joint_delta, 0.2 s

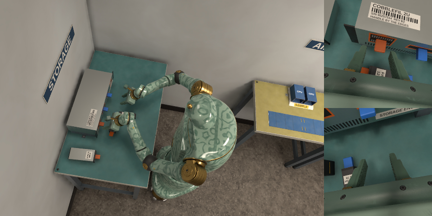R joints 31 45 -41 110 47 -82 69, 530 -266 68, 62 1 -79, 2 -100 0, 48. L joints 46 -9 -47 79 21 -100 80, 590 -41 125, 69 1 -72, 1 -100 0, 48. Torso joints 357. Base. Camera 331 559 1654, -4 -46 -89, -98 -15 13

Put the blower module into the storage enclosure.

R500500500501500498501500 L458532530612526423489499 B500500500
